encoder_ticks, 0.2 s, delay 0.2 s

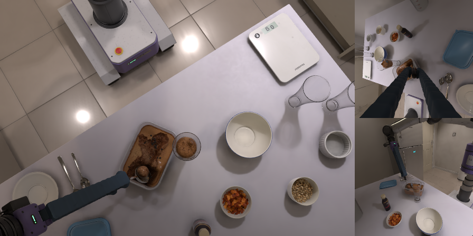R joints 31 75 33 24 86 -32, 881 -328 169, 2 45 -89, -7 -89 -46, 21. Torso joints 270. Camera 945 -158 985, -15 9 -98, 55 84 0
2406,2904,2425,2318,3022,1687,21,270

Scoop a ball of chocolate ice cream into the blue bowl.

2384,2916,2393,2284,3039,1804,36,269
